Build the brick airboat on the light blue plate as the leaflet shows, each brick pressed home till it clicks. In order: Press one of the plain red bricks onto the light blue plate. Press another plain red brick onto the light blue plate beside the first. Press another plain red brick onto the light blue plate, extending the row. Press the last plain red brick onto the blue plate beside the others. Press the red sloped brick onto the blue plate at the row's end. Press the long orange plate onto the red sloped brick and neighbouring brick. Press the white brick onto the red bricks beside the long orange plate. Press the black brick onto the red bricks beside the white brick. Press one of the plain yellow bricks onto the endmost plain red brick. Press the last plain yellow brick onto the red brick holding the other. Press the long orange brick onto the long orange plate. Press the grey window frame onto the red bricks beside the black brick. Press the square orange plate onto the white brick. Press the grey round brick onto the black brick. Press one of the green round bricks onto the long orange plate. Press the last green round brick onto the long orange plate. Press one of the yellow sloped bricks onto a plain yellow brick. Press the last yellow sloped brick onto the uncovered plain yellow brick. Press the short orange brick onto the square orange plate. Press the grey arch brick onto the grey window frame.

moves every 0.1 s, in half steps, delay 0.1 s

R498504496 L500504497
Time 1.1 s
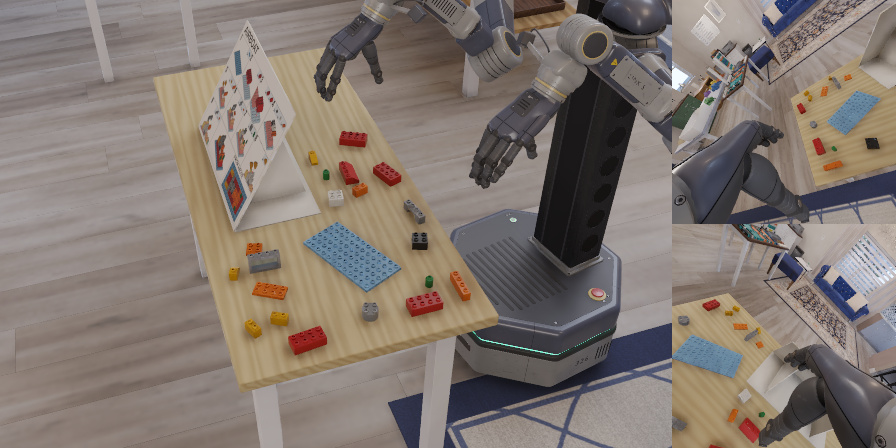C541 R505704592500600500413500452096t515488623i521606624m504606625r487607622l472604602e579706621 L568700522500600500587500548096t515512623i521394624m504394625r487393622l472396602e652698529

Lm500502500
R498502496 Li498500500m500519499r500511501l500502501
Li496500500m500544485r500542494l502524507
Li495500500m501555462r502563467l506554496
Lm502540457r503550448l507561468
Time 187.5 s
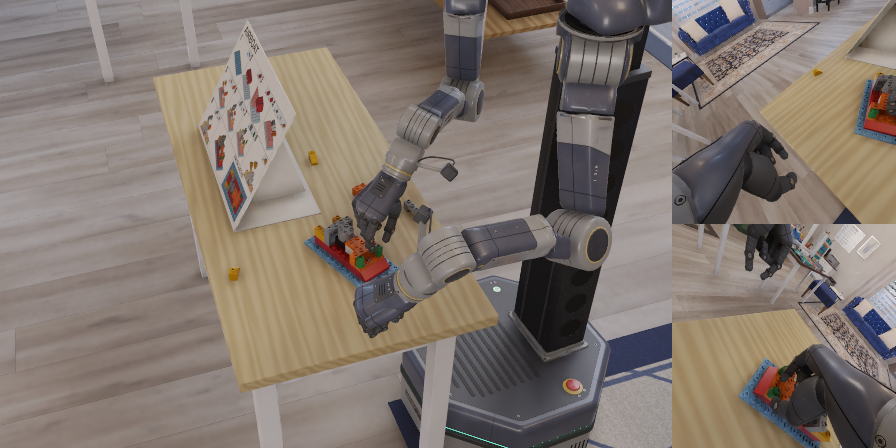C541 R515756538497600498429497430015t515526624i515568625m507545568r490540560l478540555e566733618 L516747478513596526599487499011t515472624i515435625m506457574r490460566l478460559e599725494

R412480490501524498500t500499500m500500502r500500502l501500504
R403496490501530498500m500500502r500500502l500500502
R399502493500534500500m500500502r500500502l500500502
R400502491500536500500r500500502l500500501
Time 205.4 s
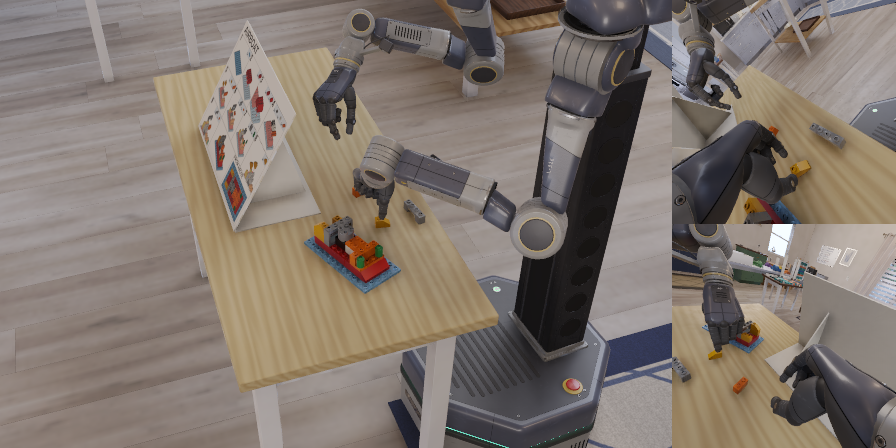C541 R499747617514593465432483428013t515527624i516567626m507544574r490540566l478539560e583726653 L519763569500600500508500400015t515475624i515432625m506457574r490460566l478460559e586728505

hold
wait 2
R508506498 L506502494
L506500494
hold
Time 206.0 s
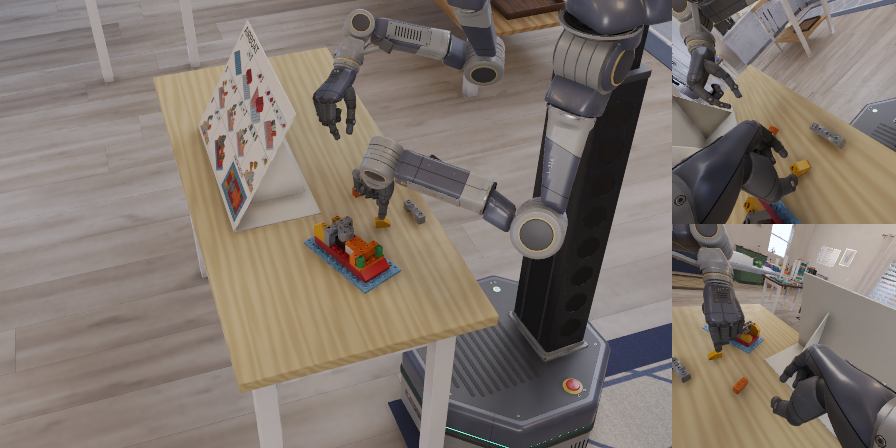C541 R499747617514593465432483429013t515527624i516567626m507544574r490540566l478539560e583726653 L519762569500600500509500400015t515475624i515432625m506457574r490460566l478460559e586728505

hold
hold
L508520498500498500500e474492497
L509538500
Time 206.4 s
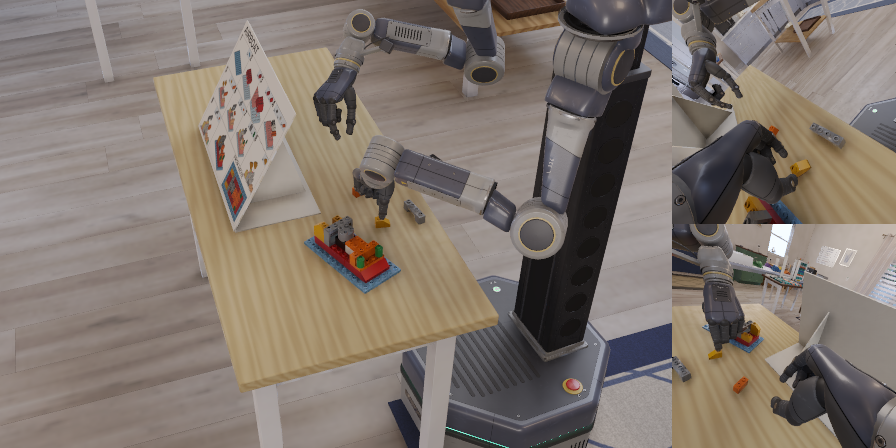C541 R499748617514593465432483429013t515527624i516567626m507544574r490540566l478539560e583726653 L519763569500600500509500400015t515475624i515432625m506457574r490460566l478460559e587728505

L506542497500496500500
L505534496
L505520496500498500500
hold
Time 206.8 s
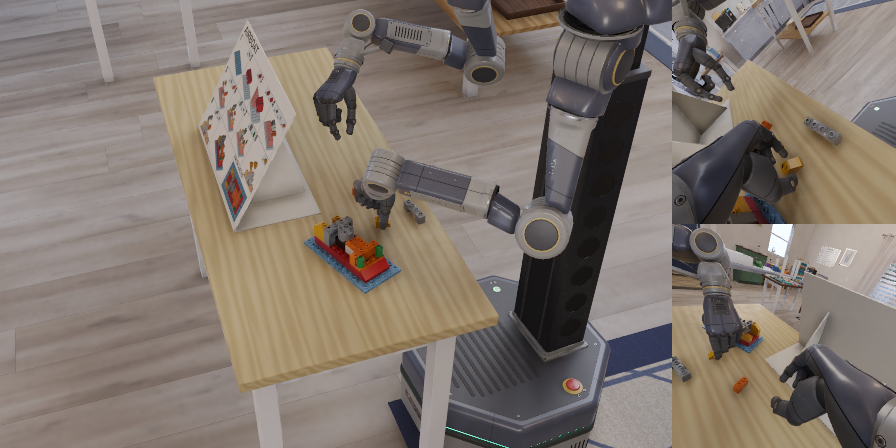C541 R499747617514593465432483429013t515527624i516567626m507544574r490540566l478539560e583726653 L519770570500600500511500401015t515475624i515432625m506457574r490460566l478460559e589729506

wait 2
Lt500496500i500503500
hold
Lt500496500i500503500
L506504494t500496500i500503500
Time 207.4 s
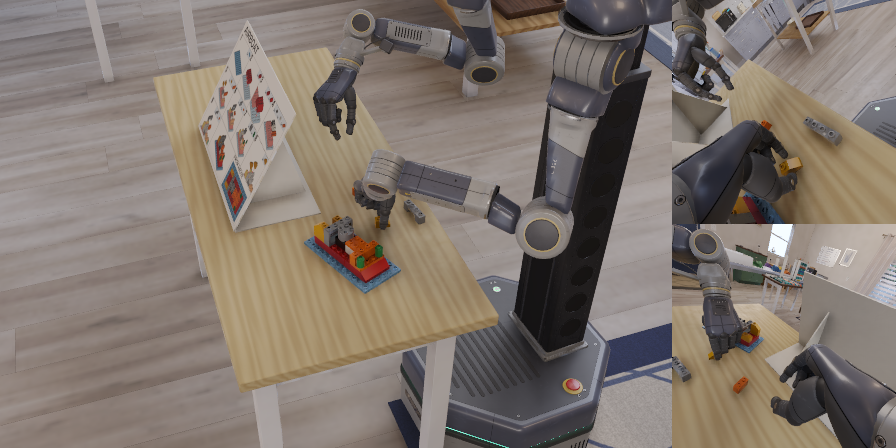C541 R499747617514593465432483429013t515527624i516567626m507544574r490540566l478539560e583726653 L519770570500600500512500401011t515472624i515434625m506457574r490460566l478460559e589729506

Li500503500
Lt500497500i500504500
Lt500497500i500504500
Lt499497500i500504500
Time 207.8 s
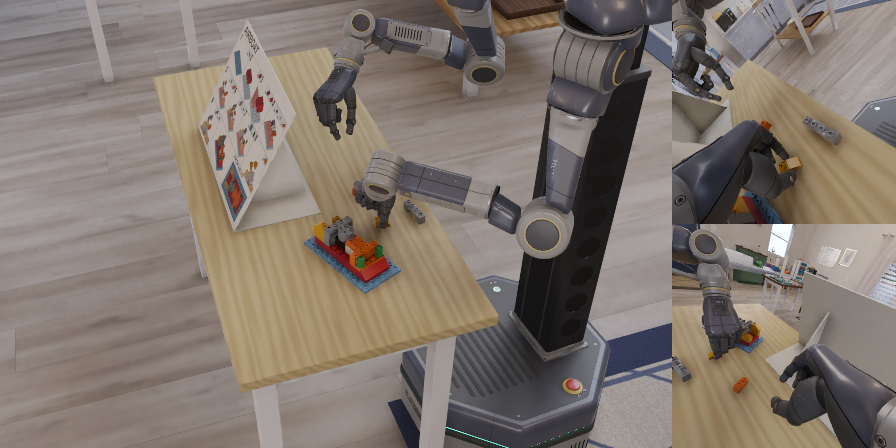C541 R499747617514593465432483429013t515527624i516567626m507544574r490540566l478539560e583726653 L519770569500600500512500401006t515468624i515438625m506457574r490460566l478460559e589729506

Lt500499500i500500501
Lt501495498i501506498m500500499r500500499
Lt501488496i502513495m500500497r500500497l501500498
Lt502483494i503518493
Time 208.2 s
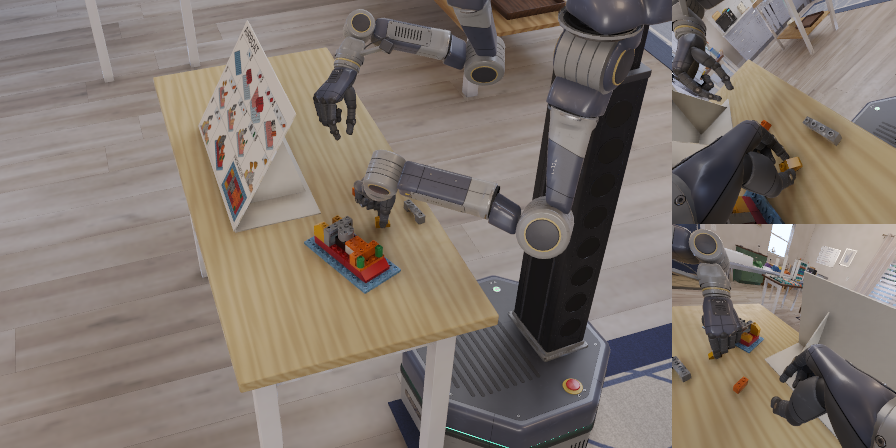C541 R499747617514593465432483429013t515527624i516567626m507544574r490540566l478539560e583726653 L519770569500600500512500401003t515466624i516440625m506457573r490460565l478460559e589729506

L505490496i503516494m500500497r500500497l501500497
L505470496500498500500t502483494m500500497r500500497
L505456496500486500500m500500497l501500498
L507454495500464500500m500500497r500500497l500500498
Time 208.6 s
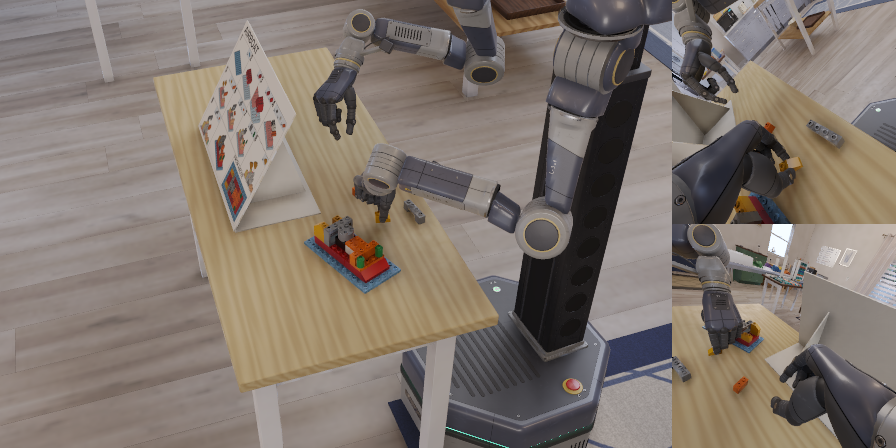C541 R499748617514593465432483429013t515527624i516567626m507544574r490540566l478539560e583726653 L519764569500600500516500401002t516466624i516441625m507456569r490460561l479460556e589729506

L507460495498448499500
L508466493498442499500m500500497r500499497l500500498
L505472491500442500500
L501476489500444500500m500500497r500499498l500499498
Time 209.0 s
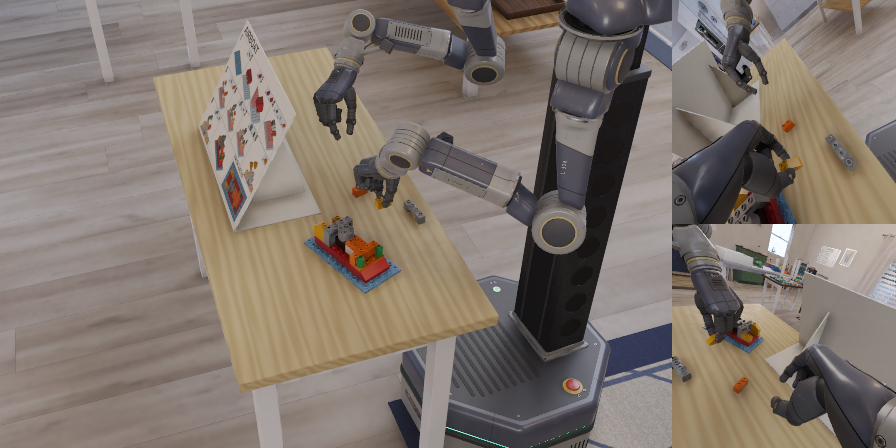C541 R499747617514593465432483429013t515527624i516567626m507544574r490540566l478539560e583726653 L519755569500600500555500416002t516466624i516441625m507456566r490459558l479460553e600732516

L497480489498444499500
L492484489498444499500
L489490487500444500500m500499499r500499499l500499499
L485496485500444500500
